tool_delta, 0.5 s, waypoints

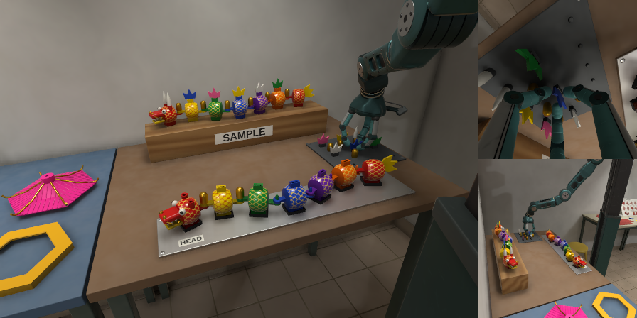R 338 374 762, -18 98 -5, -67 -16 -72, 24, tips 0 -20 152, 17 10 152, -18 10 152. Base. Camera 1187, -2 47 88, 100 5 0

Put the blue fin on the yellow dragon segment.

R501501500500500500491t500505500i496498500m504498500 B500500500
